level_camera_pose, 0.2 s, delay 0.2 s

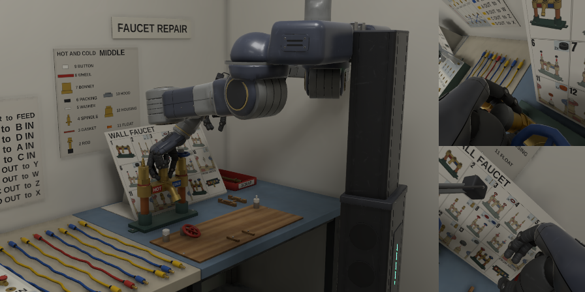R -14 288 1710, 0 100 0, -78 0 62, 28, tips 15 25 124, 23 68 125, 6 68 125, -10 40 66, -21 39 59. L -173 410 1545, 0 100 1, 96 0 30, 21, tips 16 -27 124, 25 -62 125, 4 -64 125, -10 -43 55, -22 -42 50. Base. Camera 1380, 0 20 98, 100 0 0
R496572677500600500422500562028t500500500i500500500m500500500r500500500l500500500 L457603636500600501596500530021t500500500i500500500m500500500r500500500l500500500 B500500500

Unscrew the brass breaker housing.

R497572677r500500499l500500499 L457602636500600500595500530027t500504500i499496500m502496500
